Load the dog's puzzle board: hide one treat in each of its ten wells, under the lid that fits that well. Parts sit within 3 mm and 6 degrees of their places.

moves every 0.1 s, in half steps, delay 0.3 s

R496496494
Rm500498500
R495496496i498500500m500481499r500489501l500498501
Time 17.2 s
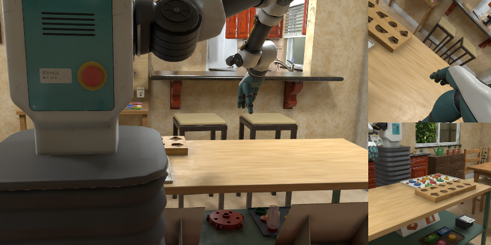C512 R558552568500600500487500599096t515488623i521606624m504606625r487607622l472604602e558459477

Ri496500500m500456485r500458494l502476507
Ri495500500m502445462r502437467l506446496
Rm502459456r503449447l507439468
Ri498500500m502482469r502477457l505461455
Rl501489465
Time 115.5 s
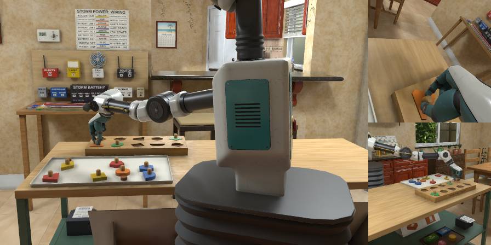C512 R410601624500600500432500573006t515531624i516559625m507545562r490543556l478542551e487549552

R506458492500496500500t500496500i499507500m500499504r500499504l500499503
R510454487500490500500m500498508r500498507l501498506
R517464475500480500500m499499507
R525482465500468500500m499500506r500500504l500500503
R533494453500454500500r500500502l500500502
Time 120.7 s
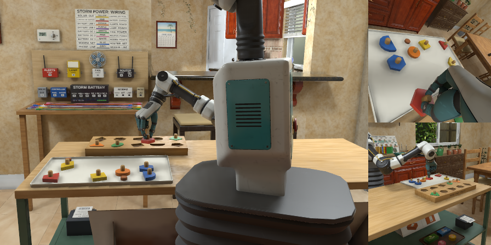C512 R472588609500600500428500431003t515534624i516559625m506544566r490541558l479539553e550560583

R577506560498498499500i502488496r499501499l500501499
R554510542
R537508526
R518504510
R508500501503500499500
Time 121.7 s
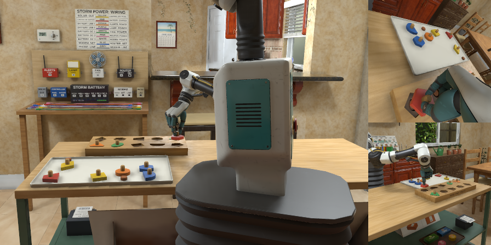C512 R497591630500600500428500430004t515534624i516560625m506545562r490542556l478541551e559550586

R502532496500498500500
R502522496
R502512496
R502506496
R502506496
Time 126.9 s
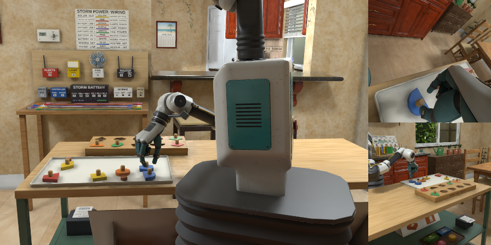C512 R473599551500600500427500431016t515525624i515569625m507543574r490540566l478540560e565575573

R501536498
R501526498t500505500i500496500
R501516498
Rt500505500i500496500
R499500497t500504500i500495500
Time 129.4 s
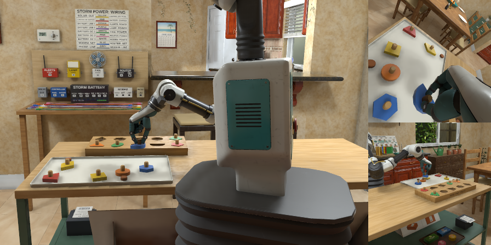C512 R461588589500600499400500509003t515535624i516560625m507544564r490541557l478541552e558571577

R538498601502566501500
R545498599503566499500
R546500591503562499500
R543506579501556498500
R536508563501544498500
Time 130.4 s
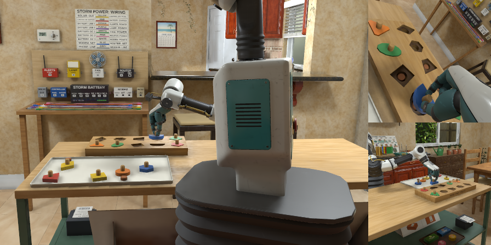C512 R475591628499600499445500583003t515535624i516560625m507545563r490542556l478542551e562565580

hold
R501512498
R501524498
R501530498
R501520498
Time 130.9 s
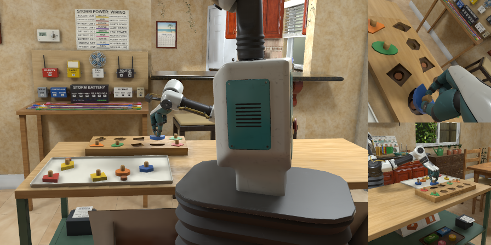C512 R475592629500600500446500584003t515535624i516560625m507545563r490542556l478542551e561567579

R501512498
R502508496
R502506496
R501506498
R501510498
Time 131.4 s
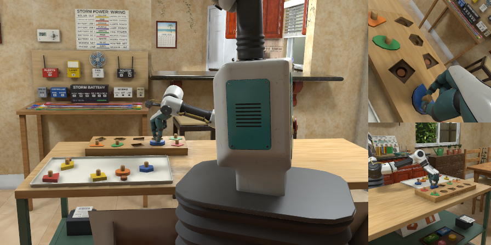C512 R475598629500600500446500584003t515535624i516560625m507545563r490542556l478542551e561570577

R501512498
R502508496
hold
hold
Rt501507498i501493498
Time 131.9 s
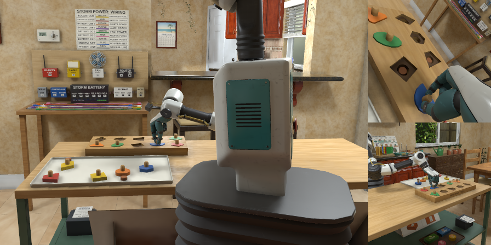C512 R475601629500600500446500584003t515534624i516560625m507545563r490542556l478542551e561572576

R501496498t501500500i500499500
Rt500498500i500502500
R501494498t500496500i500504500
R499484497t500492500i500508500m500500502r500499502l500499501
R500472496500498500500t500492500m500497504r501497503l501497503
R494458489500496500500t500495500i500504500m499499507r500499506l501498505
R484454480500490500500m499500506r500500504
R462464460499482502500m500501506r500500503
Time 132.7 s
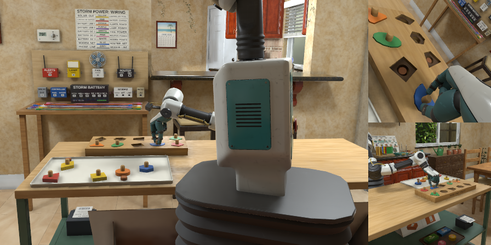C512 R475599629500600500445500584014t515527624i515568625m507544565r490541558l478540552e561571577

R444482442500472500500m500500505r500500502l500500502
R423494420500462500500m500500502r500500502
R409496406500456500500m500500502r500500502l500500502
R401496395500456500500r500500502
R401496395500458500500r500500502l501500502
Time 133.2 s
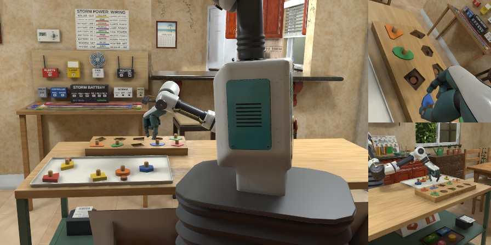C512 R465593619500600500431500573017t515525624i516569625m506543573r490540563l478539557e550577573

R401496395500460500500
R402496398502464501500
R402496398502470501500
R403496396500474500500
R403496396500480500500
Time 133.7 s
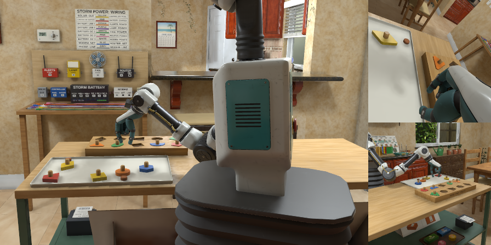C512 R440593594500600500411500545017t515525624i516569625m506543574r490540566l479539559e521588553

R403496396499484502500
R403496396499488502500
R403496396500492500500
R401496395502496501500
R405498400
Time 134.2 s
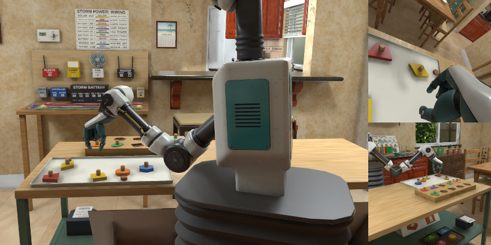C512 R416593570500600499404500529017t515525624i516569625m506543574r490540566l479539559e498585530

R415508408
R428520422499502502500
R450528444
R468528463
R484516480
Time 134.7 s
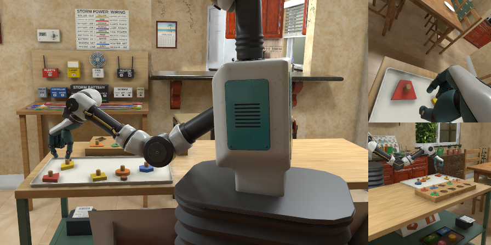C512 R394595547500600500404500527016t515525624i516569625m506543574r490540566l479539559e485575512

R495506491
R501498498502502501500
hold
hold
hold
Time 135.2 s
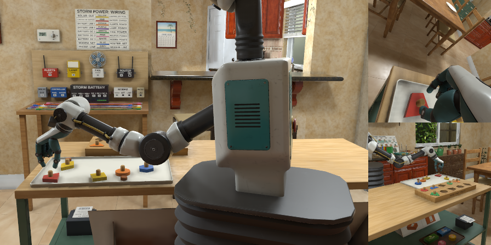C512 R389599542500600500404500528016t515525624i516569625m506543574r490540566l479539559e484573509

hold
R503496499
hold
R504494500
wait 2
R502498496
hold
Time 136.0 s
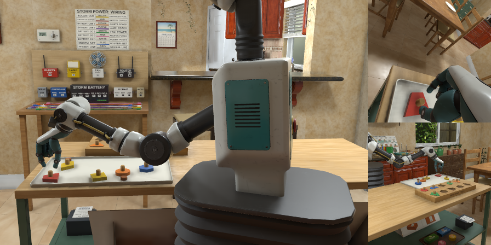C512 R390599543500600500404500529016t515525624i516569625m506543574r490540566l479539559e484574509

R502506496
R501524498
R501534498
R501532498
R501520498t500505500i500495500
R503512497
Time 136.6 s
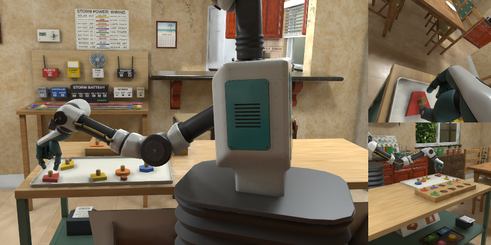C512 R390603543500600500404500529016t515525624i516569625m506543574r490540566l479539559e485575509

Rt500505500i500495500
R501498498t500504500i500495500
Rt500504500i500495500
R501496498t500504500i500495500
Rt500502500i501494500
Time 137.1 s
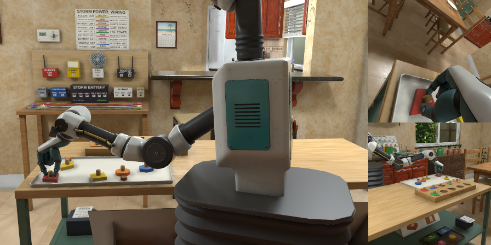C512 R390606543500600500404500529008t515530624i516563626m506543574r490540566l479539559e485576509

R501494498i500498499
R502484496t500507498i501493498m500500499r500500499l500500499
R503470499t501513496i502489496m500500497r500500497l500500497
R506448507t501516495i502486495
R514434519t501514495m500500497r500500497
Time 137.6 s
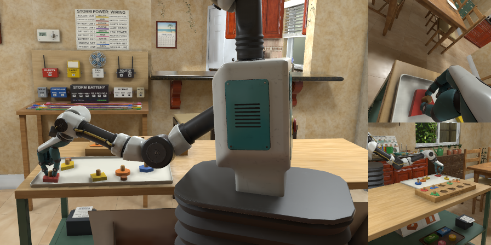C512 R390606543500600500404500529005t515532625i516559626m506543574r490540566l479539559e485576509

R524424541500502500500t501515495i502485494m500500497r500500497l501501498
R537430561i503485495m500500497l501501498
R551450586500504500500t502515496m500500497r500500497l501501498
R560472605500504500500i502486495m500500497l500500498
R567490615501504498500m500500497r500501497l500500498
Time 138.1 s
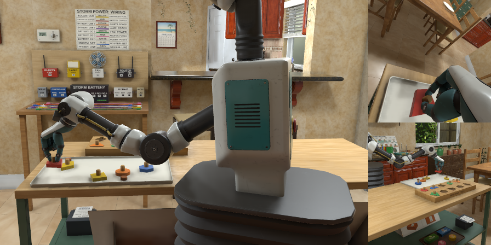C512 R394592550499600500405499530003t515533624i516559625m507543570r490540561l479540555e484574514

R567496615500504500500t502510497i501490497m500500497l500500498
R567496615500504500500t502507498i501494498m500500497l500501498
R566496612500504500500m500501498r500501499l500501499
R567494615501506498500t501507498i501493498r500502500l500501500
R565496614500506500500m500501501
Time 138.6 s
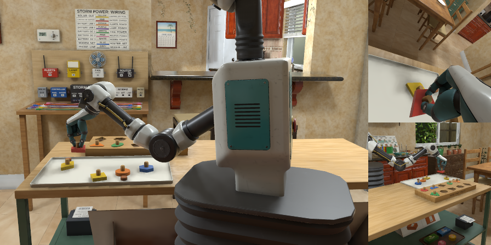C512 R409589577499600500406499533003t515533625i516559626m507544565r490541558l479540552e492577534

R567496615500506500500
R567496615500504500500
R568496613500504500500t501508498i501492498
R566494612500504500500i501491497m500500499
R568496613500506500500t501510497i502489496r499500499
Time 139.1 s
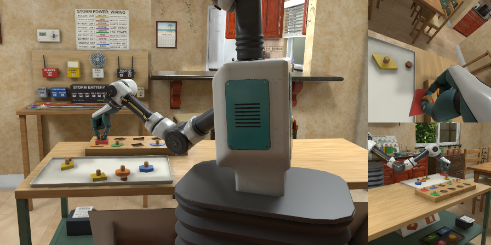C512 R425589605500600500407500537004t515533625i516560626m507545565r490543558l478541552e505575555

R566494612t501511497i502488496m500500498l500500499
R567496615502504501500t501513496i502488496
R564496611502504501500t502515495i502486495r500500499
R559500598502506501500
R550504582r500501499
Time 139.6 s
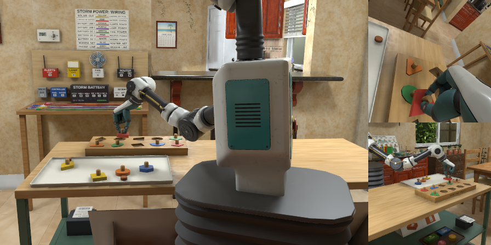C512 R441589633500600499408500540004t515533625i516559626m507545563r490543557l478541551e515566570

R536508559
R524508536502502501500
R513504516
Rt501512496i502487496
Rt500508498i501492498
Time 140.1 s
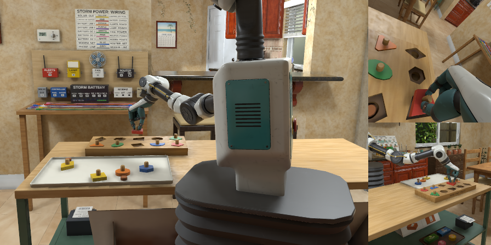C512 R451591652500600499409500542003t516534624i516559626m507545563r490543556l478541551e515553576

Rt501506498i501493498
Rm500500501r500499501l501500501
Rt501507498
Rm500500502r500499501
R503494493
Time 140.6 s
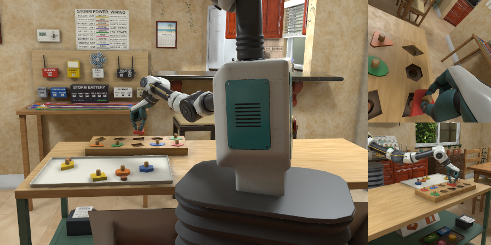C512 R452591654500600500410500543004t515533624i516559626m507545563r490543556l478541551e514553576

hold
hold
hold
R502510494500502500500
R500524494500504500500
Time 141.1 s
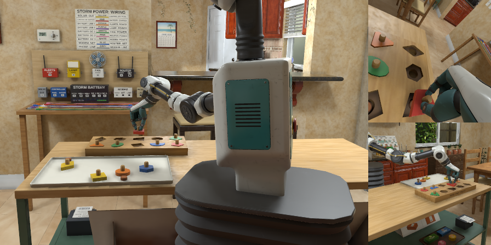C512 R452591653500600500410500543004t515533624i516559626m507545565r490542557l479541552e515553576

R500530494500504500500
R500520494500504500500
R502512494
R502508494
R502506494
R502506494
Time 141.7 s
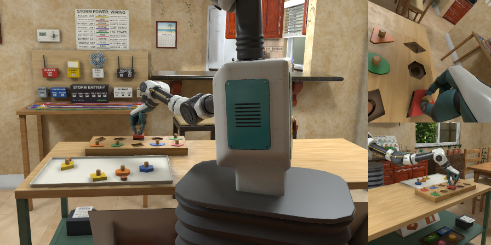C512 R452597653500600500411500545004t515533624i516559626m507545565r490542557l479541552e515556575

R502508494
R502510496
R502510494t501508498i501492497l500500501
Ri501493498
Rr500500501
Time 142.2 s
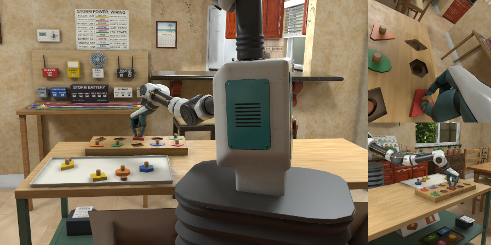C512 R452599653500600500411500546004t515533624i516559626m507545565r490542557l479541552e515556575

Rt501509498i501492498
Rt501510497i502490497m500500499r500501499l500500499
Rt501505499i501495499r500500499
R502494496t500499500i500500499m500500501l501500500
Rt500497500i500502500m500500501l500500501
Rt500496500i499504500
R504488495t500492500i499509500m500500502r500500502l500500502
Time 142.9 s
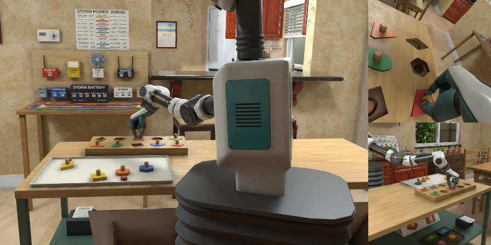C512 R452601653500600500411500546005t516532625i516560626m507545565r490542557l478541552e515556575

R504476495t500494500i499509500m499501503r500499504l501498503
R505464489500498500500t500497500i500505500m499499506l500499502
R502452479500494500500l501498503
R500458459500484500500m500500503r500500502l501499503
R500474433500474500500m500500502r500500502l501499503
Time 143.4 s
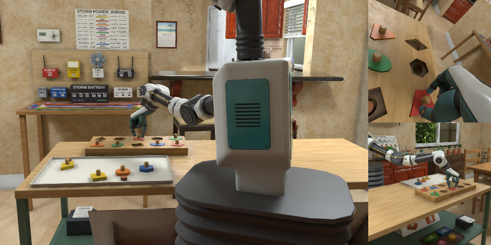C512 R452597653500600500411500545018t515525625i515569626m506545569r490541561l478540555e515556575

R500490402500460500500m500500502r500500502
R501496374500450500500r500500502l500500502
R499496358500442500500m500500502r500500502
R498496354498440499500
R497496353497440501500r500499501
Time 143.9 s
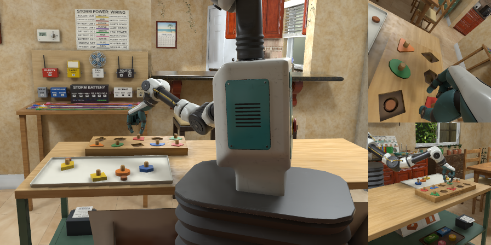C512 R451592635500600501402500522017t515525625i515569626m506544573r490541564l479539559e527567575

R497498353497440501500r500499501
R498498354498440499500
R497498353496438498500
R497496353496440498500
R497496353497440501500
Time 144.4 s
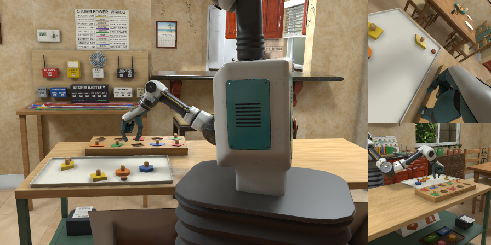C512 R450592600500600501404500473017t515525625i515569626m506544574r490540566l479539560e536575572

R497502362497444501500
R496514379498450499500
R496524405498460499500
R497528434500472500500
R499522461500484500500
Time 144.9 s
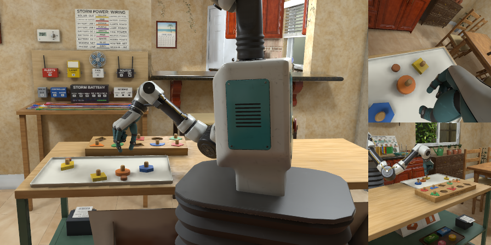C512 R449594568500600500427500432017t515525625i515569626m506544574r490540566l479539560e529585561

R501512481
hold
hold
hold
hold
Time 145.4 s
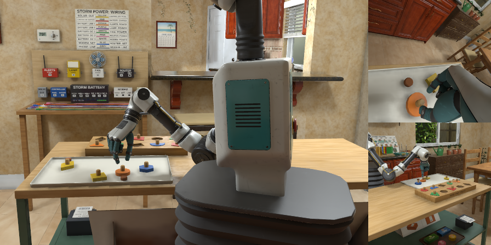C512 R449599558500600500437500423017t515525625i515569626m506544574r490540566l479539560e525590554

hold
R500496500
hold
R500496500
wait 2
R501516498
R501532498
R503538499
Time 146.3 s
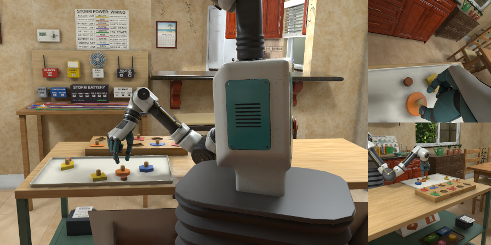C512 R449599559500600500437500423017t515525625i515569626m506544574r490540566l479539560e525589554

R501526498t500506500i500494500
R501516498
Ri500494500
R501500498t499505500i500493500
Rt499505500i500494500
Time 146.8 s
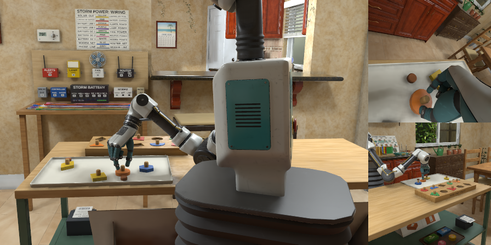C512 R449605559500600500437500423012t515528625i515566626m506544574r490540566l479539560e527592552

Rt500505500i501493500
Rt501504498i501495498
Rt501509497i502490496m500500498r500500498l500501498
R502492496t501515495i502485494m500500497r500500497l501500497
R502478496l501501497
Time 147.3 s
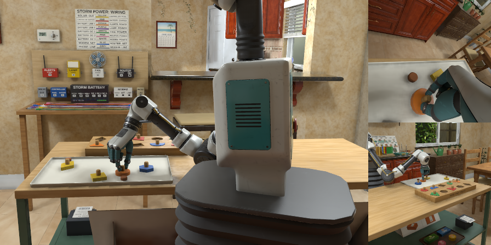C512 R448606559500600500437500423005t515532625i515560627m506544574r490540566l479539560e527592552

R503458503t502516495m500500497r500500497l501501497
R505438513500504500500m500500497r500500497
R508428532500512500500t502515495m500500497l500500498
R516426554500520500500m500500497r500500497l500500498
R522440581500528500500
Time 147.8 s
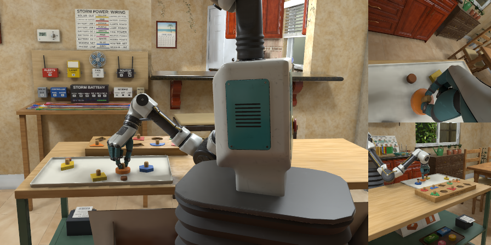C512 R449602560500600500437500423003t515533624i516559626m506544571r490540562l479540556e526589555

R529462606500536500500m500500497r500501497l500501498
R532484620500542500500
R534492625500544500500m500500497l500501498
R532496624500544500500m500500497r500501499
R533496622500544500500
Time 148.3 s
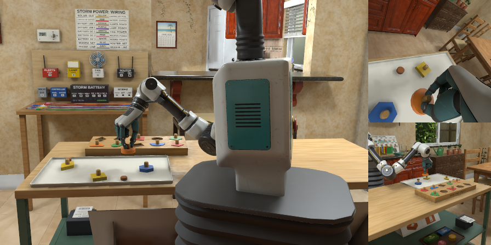C512 R453589578500600500421500438003t515533624i516559626m506544567r490541558l479541553e537577571

R533496622502542501500
R533496622502542501500m500501499r499501499
R532496624502544501500
R532496624502544501500
R531496622502544501500
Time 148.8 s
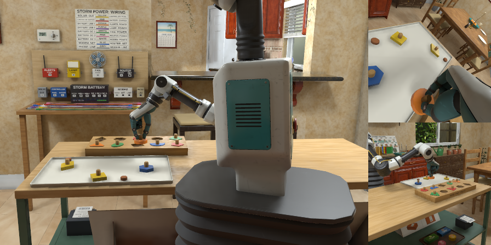C512 R462588609500600499404500470003t515533624i516559626m507545563r490542557l478541551e549565581

R533496622502544501500
R532498615502540501500
R527504600503534499500
R518510575503528499500
R512512548503520499500
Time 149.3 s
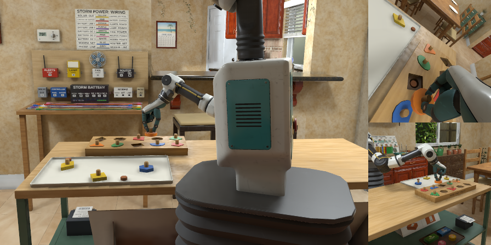C512 R470588639499600499400499507004t515533624i516559626m507546563r490542556l478541551e545559583

R507508525
R505500509503504499500
hold
hold
hold
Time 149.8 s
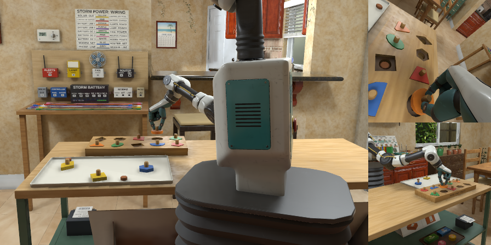C512 R474591655500600500403500525004t515533624i516559626m507546563r490542556l478541551e537557583

hold
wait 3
R500512494500504500500
R500526494500508500500
R500530494
R502520496499504502500
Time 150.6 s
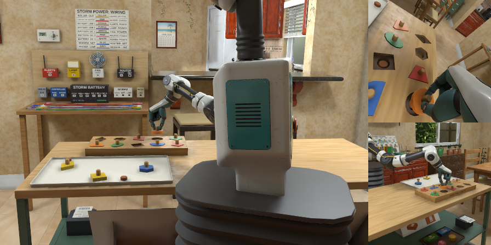C512 R473591655500600500403500525004t515533624i516559626m507546563r490542556l478541551e537557583

R502512496
R503508497t503514496r500501500
R502506496
R502506496
R502510494
